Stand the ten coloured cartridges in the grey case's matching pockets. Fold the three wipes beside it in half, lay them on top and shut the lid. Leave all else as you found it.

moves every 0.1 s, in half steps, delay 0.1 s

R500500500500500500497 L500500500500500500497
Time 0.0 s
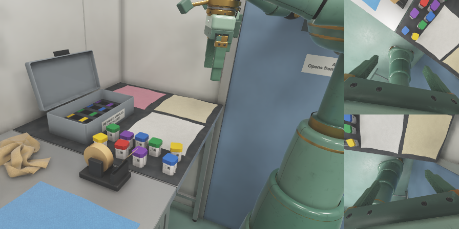C525 R553533475500600501500499600110e619492501 L529537389500600500500500600110e593492358

R502500493 L505498491
R503500485500500500495 L513496474500498500493
R506498475 L521494455500496500500
R510498467500500500495 L528494442500496500494
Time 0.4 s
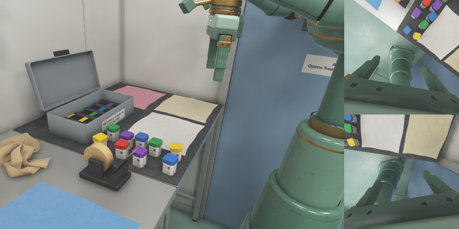C525 R553534473500600501500499600102e619493500 L531536386500600500499500600103e595493357

R512500460 L532492434500494500500
R511500459500500500494 L534492427500494500495
R511500459 L536492426499494498500
R511500456500500500494 L534492424499494498494e539510469
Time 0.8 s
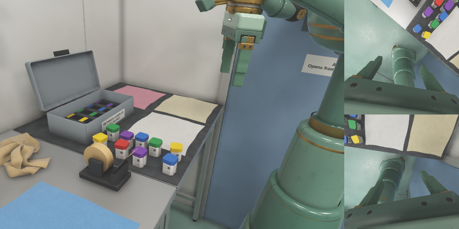C525 R555534465500600501500499600091e619494496 L538534371500600500495500600092e604497352

R511500456 L534492424500494500500
R511498456499500498494 L536492423499494498494
R509498457 L537492425499494498500
R509500457500500500495 L536494426499494498495
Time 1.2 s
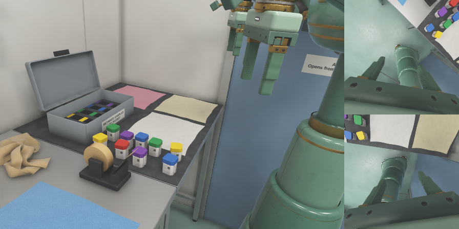C525 R558534455500600500500500600079e619496491 L545532354500600500491500600080e613499346

R511500459e504510466 L534494424499494498500
R512500457500500500494 L534492424500494500494
R512500454 L536492426500494500500e532498467
R511500456500500500494 L536492423499494498495e531496455
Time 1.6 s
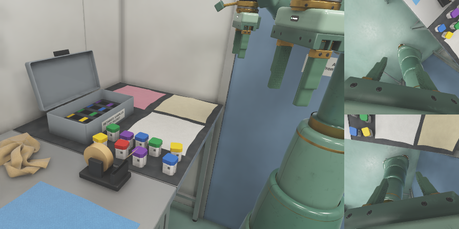C525 R560534446500600501500499600068e619498484 L553531338499600500486500599069e621499340

R509500457 L536492423499494498500e535488431
R509500457500500500495 L536492426500494500494e539478411
R511500456 L536492426500494500500e541470404
R512500457498500501495 L537492425500494500496e544462407
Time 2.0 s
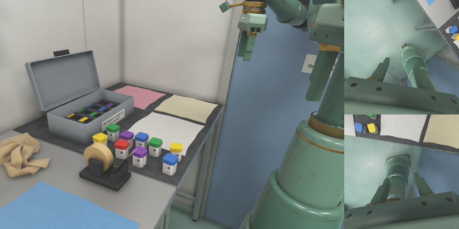C525 R562534436500600501501499600057e619499477 L561529322500600500482500598058e629497326

R510500461 L534492430502494499500e539464431
R510500464 L530492438502494499500
R506500472 L524494450
R504500479 L517496464499498498500
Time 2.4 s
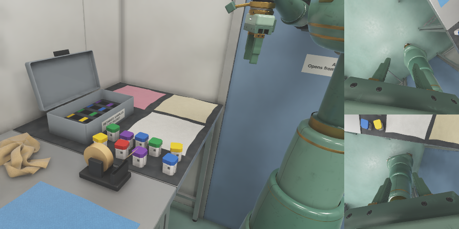C525 R564534429500600500501500600052e619499472 L567527308500600501478499598054e637490311

R502498486 L510496477497498500500
R501498494500500500497 L505498491498498501497
R502500499500500500497 L502500499500500500497
R501500502
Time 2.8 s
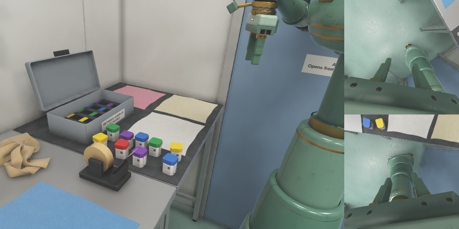C525 R564534425500600500501500600049e619499469 L570527303500600500477500597051e640488309

L500498500500500500500
L500498500
hold
hold
hold
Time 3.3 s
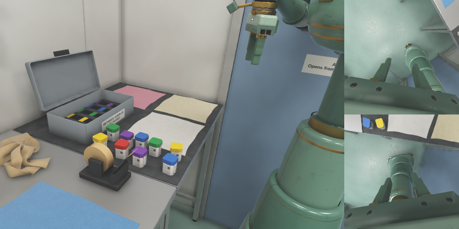C525 R564534426500600500501500600049e619499469 L570527303500600500477500597051e640488309

R500506500e499506498 L500506500e504494479
R500516500e499518498 L500516500e508486453
R500528500e499528498 L502528499e508488443
R500536500e500536500 L500536500e506494447
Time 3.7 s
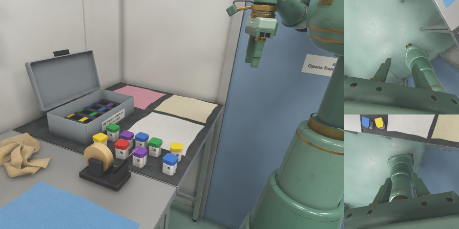C525 R564537426500600500501500600049e619501469 L570529303500600500477500597051e641487304

R500546500e498540504 L500546500e503500452
R501550502e498542507 L501550502e501506459
R501548502e498542504 L501548502e500510467
R500544500e498542501 L500542500e496514472
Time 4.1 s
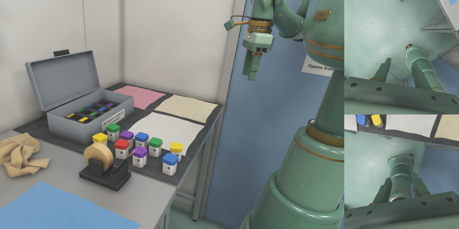C525 R565547426500600500501500600049e618510470 L570540303500600500477500597051e641487294

R500540500e499542498 L502540499e496516475
R500540500e499542498 L502540499e497516477
R500542500e500542500 L500540500e495518478
R501544502e500542500 L500542500e494518479
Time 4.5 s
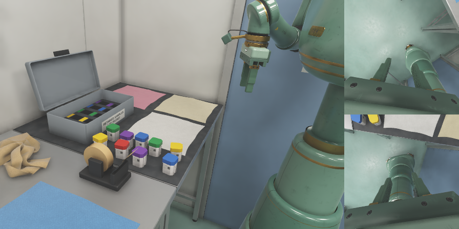C525 R564556425500600500501500600049e618519470 L570549303500600500477500597051e641490288

R501542502e500542500 L500542500e492518481
R500542500e497542500 L500542500e492518481
R500540500e499542498 L501540502e492518481
R500540500e500542497 L500540500e492518483
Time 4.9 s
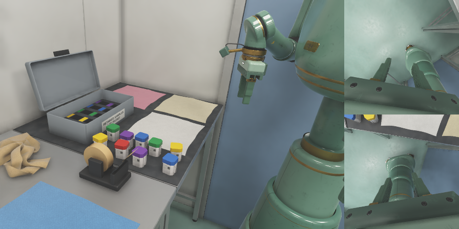C525 R564566426500600500501500600049e618528471 L570558303500600500477500597051e639494284

R502540499e500542497 L500538500e492518483
R500542500e498542501 L503542500e489516483
R500540500e499542498 L501542502e488514482
R501540502e499542498 L500540500e485512481
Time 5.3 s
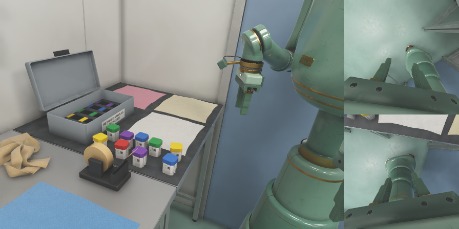C525 R564575425500600500501500600049e618537471 L570568303500600500477500597051e637498280

R501540502e499542498 L500538500e485508481
R500536500e501542494 L500534500e482504481
R500524500e503538488 L500524500e481494479
R500512500e501522492 L500512500e481482482
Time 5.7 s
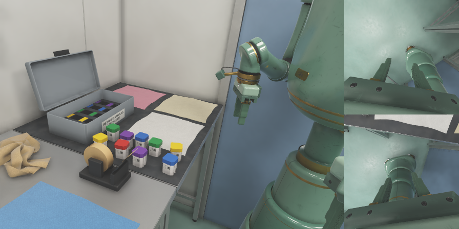C525 R565583425500600500500500600049e618547470 L570576303500600500477500597051e634500276

Re499506498 Le486480488
hold
hold
hold
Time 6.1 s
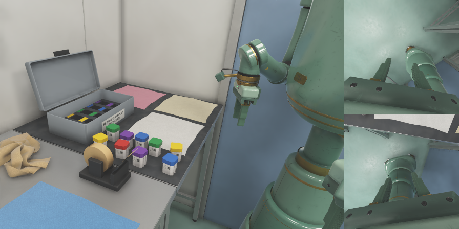C525 R564584425500600500501500600049e619550469 L569576303500600500477500597051e631497273

hold
B500500495
B500500485
L501500502 B500500474
B500500464
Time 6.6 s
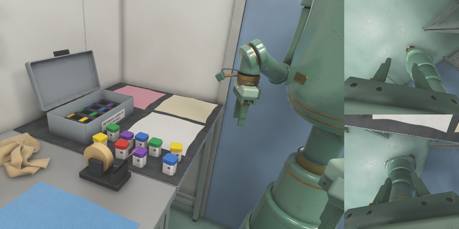C525 R565584427500600500503500600049e620550469 L567577304500600500479500598051e628497273

B500500454
B500500445
B500500437
B500500430
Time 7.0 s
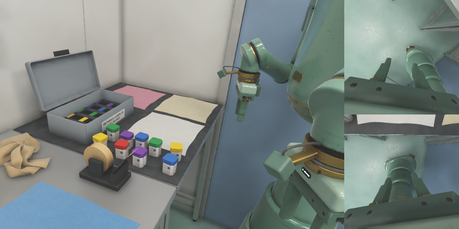C525 R568584435500600500516500599049e628550470 L554577313500600500492500600051e611497275

B500500426
B500500423
B500500423
B500500422
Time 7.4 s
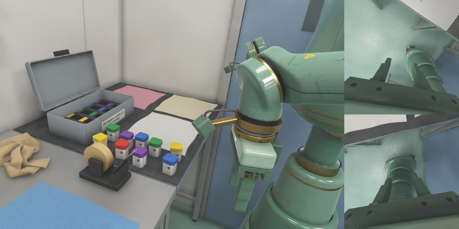C525 R576584448500600500537500593049e642550469 L535577333500600500514500599051e582497283

B500500424
B500500428
B500500434
B500500440
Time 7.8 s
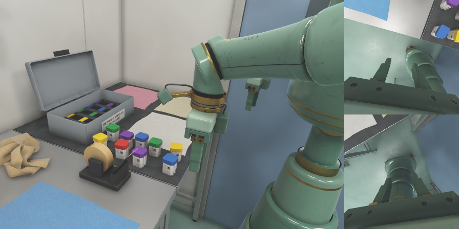C525 R587584460500600500558500582049e656550465 L521577356500600500537500593051e554497297

B500500448
B500500458
B500500468
B500500479
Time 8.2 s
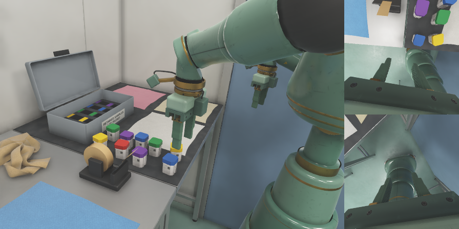C525 R595584466500600500570500572049e665550460 L514577374500600500551500586051e538497311

B500500490
B502500498
B505501501
B509503501
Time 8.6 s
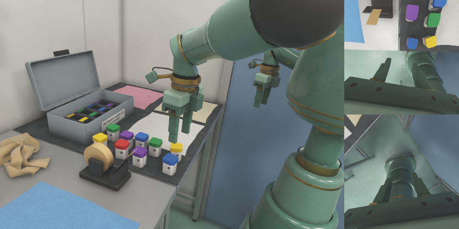C525 R598584468500600500573500569049e667550459 L513577379500600500554500584051e534497315

B514504501
B518505501
B522506501
B525507501
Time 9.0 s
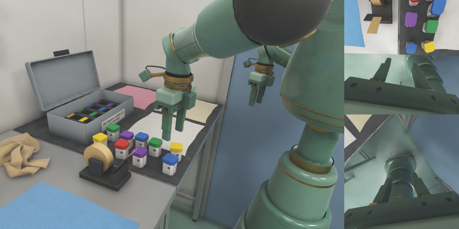C525 R592584471500600500573500569049e661550462 L507577382500600500554500584051e529497317

B528508501
B531509500
B533510500
B534510501
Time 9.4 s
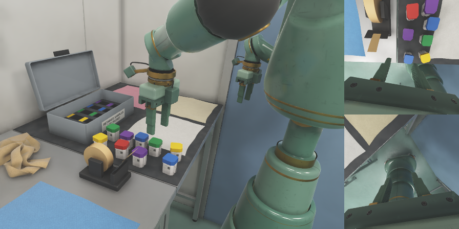C525 R582584477500600500572500569049e650550469 L497577388500600500554500584051e518497324

B535510501
B536510501
B536510501
B535510501
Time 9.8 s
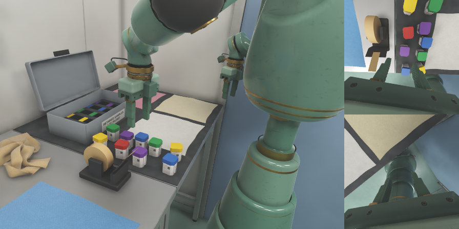C525 R568584485500600500572500569049e637550477 L483577396500600500554500584051e505497331

B533510501
B532509501
B530508501
B527508501
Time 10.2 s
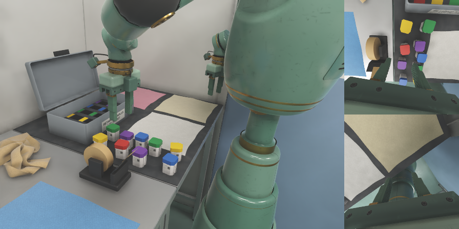C525 R554584493500600500572500569049e623550485 L470577403500600500554500584051e492497339

B523507501
B520505500
B516504500
B511504500
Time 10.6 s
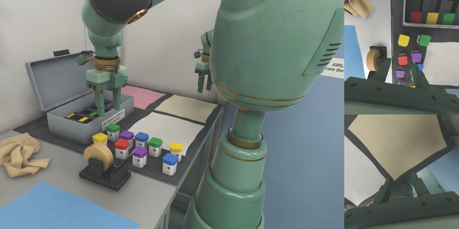C525 R544584498500600500572500570049e614550490 L460577409500600500553500585051e483497344

B507502500
hold
hold
hold
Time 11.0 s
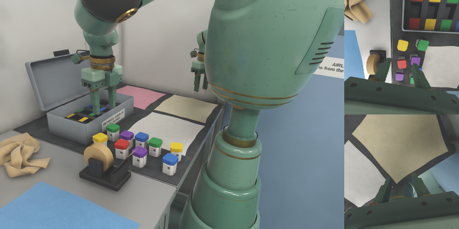C525 R541584500500600500572500570049e611550492 L457577411500600500553500585051e480497346

L495514504
L488532507
L483546508500502500500
L482554509
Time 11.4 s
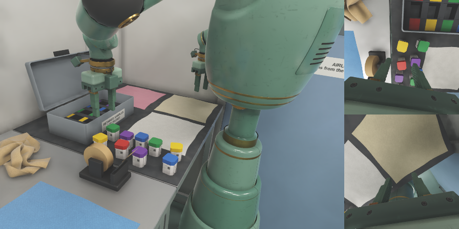C525 R542584500500600500572500570049e611550492 L456580411500600500553500585051e480500347

L485562510
L486568508501502502500
L491566507
L495558504
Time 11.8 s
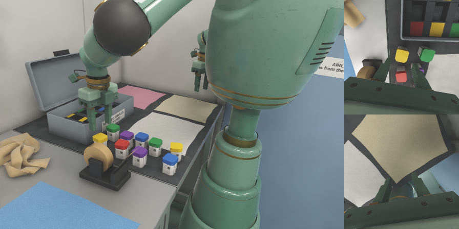C525 R542584500500600500572500570049e611550492 L453594413500600500554500584051e483512353

L498544501
L500530500e516526513
L500516500
hold
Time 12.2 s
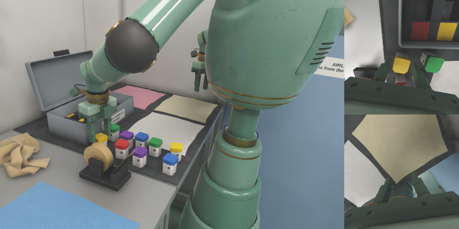C525 R542584500500600500572500570049e611550492 L452603414500600500555500584051e486520357

hold
hold
L502500499500500500480
hold
hold
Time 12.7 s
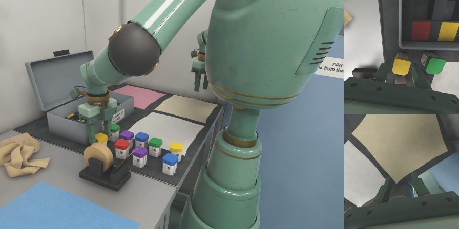C525 R542584500500600500572500570049e611550492 L452605413500600500555500584046e487521357

hold
hold
L500500500500500500494
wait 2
L500480500
L500458500
L500440500
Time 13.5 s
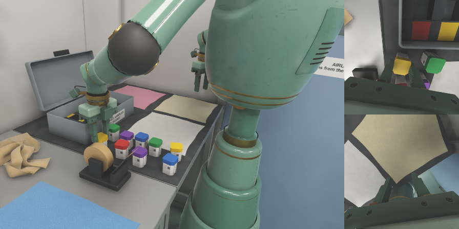C525 R542584500500600500572500570049e611550492 L452604413500600500555500584035e486520356

L500428500
L497420502
L490418510
L472442532499496498500
